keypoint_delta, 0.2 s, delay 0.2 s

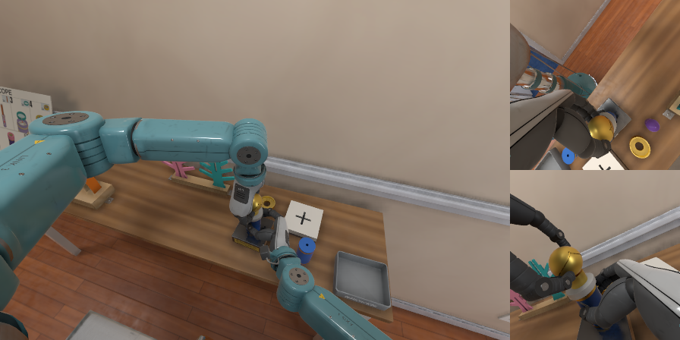R -1 557 348, -73 37 57, 61 0 79, 35, tips 17 23 124, 22 73 125, 5 73 125. L -8 465 348, 28 80 53, 36 -60 71, 44, tips 15 -19 125, 21 -78 125, 4 -77 126. Base. Camera 1423, 0 71 70, 100 0 0

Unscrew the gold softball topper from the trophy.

R500503500510501511492501487t501535487i498474492m500488496 L572500501324513483403489512t503471491i500523495m501513495 B500500500
